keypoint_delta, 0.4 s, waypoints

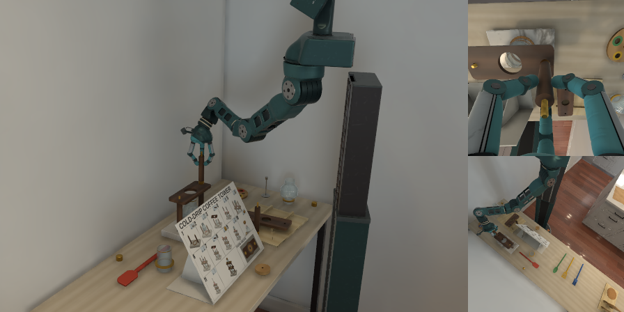R -113 812 2084, 1 100 0, 86 -1 51, 22, tips 0 -21 151, 16 9 151, -17 10 152. Base. Camera 1094, 1 35 94, 100 -3 0

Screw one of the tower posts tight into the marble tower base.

R500500501515499515486499483t500527484i467481474m535481473 B500500500
